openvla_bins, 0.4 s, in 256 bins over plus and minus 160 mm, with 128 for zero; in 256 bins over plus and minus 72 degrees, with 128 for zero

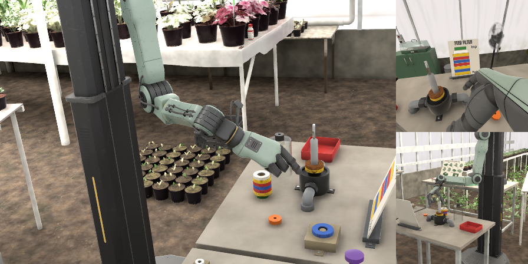R 244 98 1541, 51 52 68, 70 21 -68, 67, tips 20 -3 149, 19 115 150, 8 52 89, -13 48 80. Base. Camera 815, -9 -92 -37

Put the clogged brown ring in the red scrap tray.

181 116 140 114 120 140 148 128 128 128 128 128 128 128 128 128 128 128 128 128 128 128
